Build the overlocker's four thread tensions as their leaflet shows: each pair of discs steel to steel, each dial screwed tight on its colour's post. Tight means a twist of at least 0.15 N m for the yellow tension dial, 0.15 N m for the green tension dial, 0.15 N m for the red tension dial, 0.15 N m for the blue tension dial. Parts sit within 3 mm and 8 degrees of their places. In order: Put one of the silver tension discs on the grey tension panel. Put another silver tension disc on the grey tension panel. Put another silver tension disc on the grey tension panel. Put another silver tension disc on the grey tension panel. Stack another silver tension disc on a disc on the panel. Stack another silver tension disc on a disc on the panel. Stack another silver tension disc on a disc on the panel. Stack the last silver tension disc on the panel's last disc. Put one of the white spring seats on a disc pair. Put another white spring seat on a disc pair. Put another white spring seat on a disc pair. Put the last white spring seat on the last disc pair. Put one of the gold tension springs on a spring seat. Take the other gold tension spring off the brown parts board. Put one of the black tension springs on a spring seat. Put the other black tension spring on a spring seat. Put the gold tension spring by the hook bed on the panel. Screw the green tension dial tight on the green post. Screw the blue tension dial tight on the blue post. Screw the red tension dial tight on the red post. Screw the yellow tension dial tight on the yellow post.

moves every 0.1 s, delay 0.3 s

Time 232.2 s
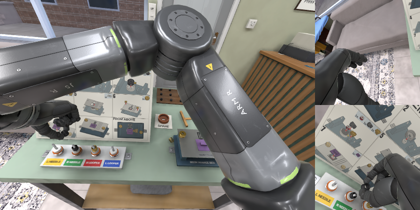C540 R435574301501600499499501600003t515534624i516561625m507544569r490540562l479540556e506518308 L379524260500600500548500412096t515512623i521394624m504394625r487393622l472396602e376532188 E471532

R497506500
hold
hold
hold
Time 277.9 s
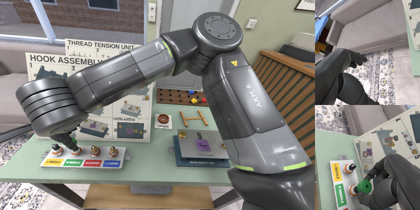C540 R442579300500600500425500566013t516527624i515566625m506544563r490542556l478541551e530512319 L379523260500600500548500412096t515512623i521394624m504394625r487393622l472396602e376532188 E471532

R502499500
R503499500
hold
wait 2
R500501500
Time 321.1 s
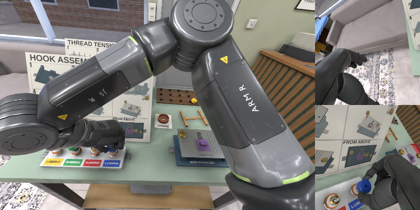C540 R472584300501600500581500558011t515528624i519565626m507544569r490540561l479540554e518508310 L379523260500600500548500412096t515512623i521394624m504394625r487393622l472396602e376532188 E471532

R501498498500546500500
R501498497499536501500t520526491m500500497l500501499e505502504
R501498497499519501500t523526491i499474488m500501498r499501499
Rt525527490l500501499
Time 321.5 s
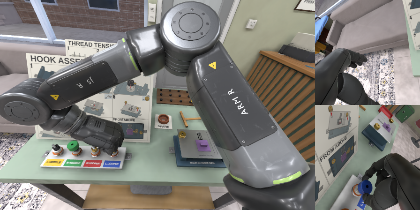C540 R472585301501600501600499494008t503530622i521562625m507544565r491541557l479540552e517511312 L379524260500600500548500412096t515512623i521394624m504394625r487393622l472396602e376532187 E471532

hold
Rt525528489i501475489r500502499l500501499
Rt519525491i502478491r500501500
Rt505511498i500490497
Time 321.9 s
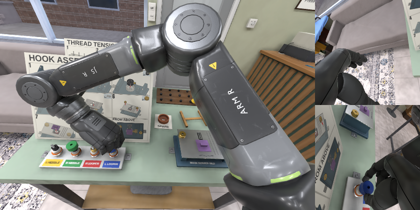C540 R473584300501600500595499470010t505529623i517563625m507545563r490542556l478541551e518510311 L379523259500600500548500412096t515512623i521394624m504394625r487393622l472396602e376532187 E471532

Rt494499500i497499500r500499500l500499501
R501498502t495498500i500499500r500499500
Rt498498500i501500500
Rt499497499i500500499
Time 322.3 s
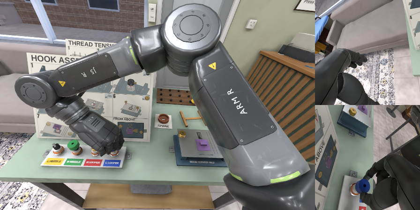C540 R472584300501600500595499470011t510529623i517565626m507545563r490543556l478542551e518511313 L379523260500600500548500412096t515512623i521394624m504394625r487393622l472396602e376532188 E471532

Rt500495499i500503499m500500501r500500501
Rt505493500i499507499m500499505r500499502l500500503
R502499500t507495501i498508499m500500506r500499506l501499503
Rt507498501i498504500m500500506r500499505l501499506
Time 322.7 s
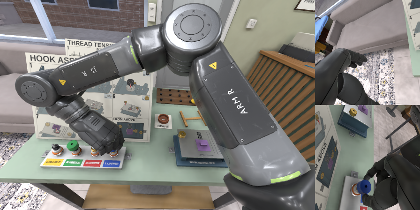C540 R472584300500600500595500469015t505526623i517567626m507545563r490542556l478541551e518511312 L379523260500600500548500412096t515512623i521394624m504394625r487393622l472396602e376532188 E471532

Rt505500501i499500500m500500506
Rm500499505r500500502l500499504
Rr500500502l500500502
R501498500t501500500m500500502r500500502
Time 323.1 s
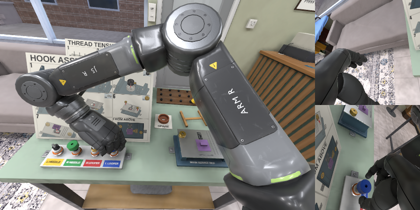C540 R472584300500600500595500470024t512520624i515575625m507544569r490541562l479540556e518511312 L379523260500600500548500412096t515512623i521394624m504394625r487393622l472396602e376532188 E471532

R501497500r500500502l501500501
R502493499r500500502
R503488500
R511484506500497500500
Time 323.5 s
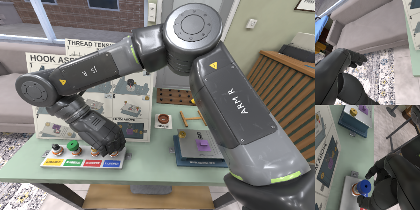C540 R472584300500600500595500470023t514521624i515573625m507544574r490540564l478539559e518510312 L379523260500600500548500412096t515512623i521394624m504394625r487393622l472396602e376532188 E471532

R522482513500492500500
R535480521500487500500
R545479526500485500500e543483504
R552478529500484500500e550477497
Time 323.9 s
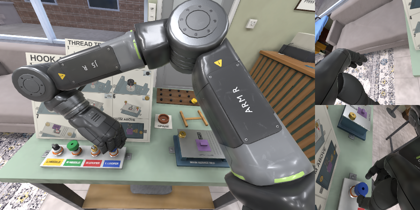C540 R475578302500600500596500473023t515520624i515573625m507544574r490540566l479539560e524507313 L379524260500600500548500412096t515512623i521394624m504394625r487393622l472396602e376532188 E471532

R556477529500484500500e557482497
R558477529500483500500e561493500
R559479530500483499500e563501500
R559483531501484499500e562506497
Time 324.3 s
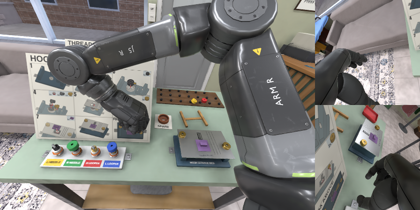C540 R491571312500600500600500492023t515520624i515573625m507544574r490540566l479539560e539502313 L379524260500600500548500412096t515512623i521394624m504394625r487393622l472396602e376532188 E471532

R559486533501484499500e562506491
R558492536501483499500e560511489
R556499539501483499500e557519490
R553507542500484500500
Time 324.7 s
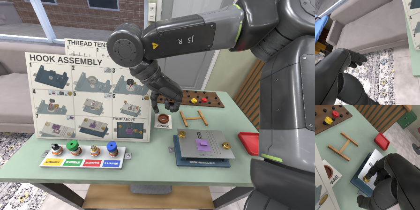C540 R519562326499600499598501519023t515520624i515573625m507544574r490540566l479539560e573501311 L379523260500600500548500412096t515512623i521394624m504394625r487393622l472396602e376532188 E471532

R551513545500484500500
R548518547501483499500
R546521548502483499500e539550496
R544524547502483499500e532551496
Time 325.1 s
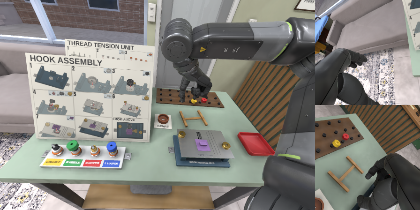C540 R542563343499600499590502543023t515520624i515573625m507544574r490540566l479539560e596514308 L379523260500600500548500412096t515512623i521394624m504394625r487393622l472396602e375532188 E471532

R543526548501484500500e526544493
R539526546501484500500e520536492
R536527543502483499500
R530526537502483499500
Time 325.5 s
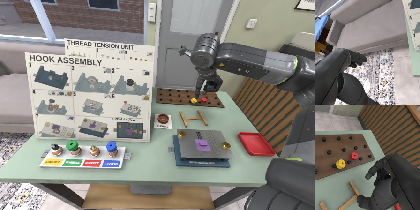C540 R561572363499600499577501564023t515520624i515573625m507544574r490540566l479539560e609533306 L379523260500600500548500412096t515512623i521394624m504394625r487393622l472396602e375532187 E471532

R523522529502484500500
R515518519501485500500
R508515509501486500500
R503509503501491500500
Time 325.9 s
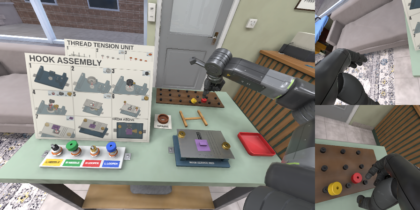C540 R575583380500600499559501581023t515520624i515573625m507544574r490540566l479539560e615542302 L379523260500600500548500412096t515512623i521394624m504394625r487393622l472396602e375532187 E471532

hold
R499499500501499500500
hold
hold
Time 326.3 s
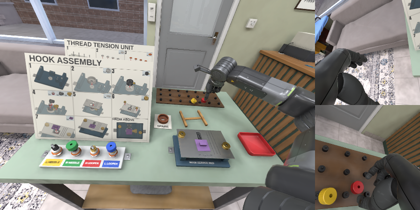C540 R578589384500600499545501589023t515520624i515573625m507544574r490540566l479539560e616545300 L379523260500600500548500412096t515512623i521394624m504394625r487393622l472396602e375532187 E471532

R499500500
R497501502
R497505502
R498509500
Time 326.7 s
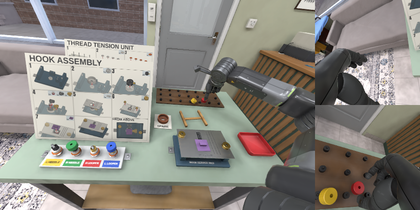C540 R577589385500600500545500589023t515520624i515573625m507544574r490540566l479539560e617545300 L379523260500600500548500412096t515512623i521394624m504394625r487393622l472396602e375532188 E471532

R500511499
R500510499
R500507499
R500504500
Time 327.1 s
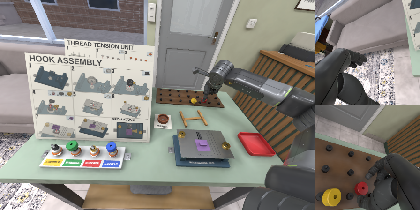C540 R577592385500600500545500589023t515520624i515573625m507544574r490540566l479539560e616545301 L379523260500600500548500412096t515512623i521394624m504394625r487393622l472396602e375532187 E471532

R500502499
R500500499
hold
hold
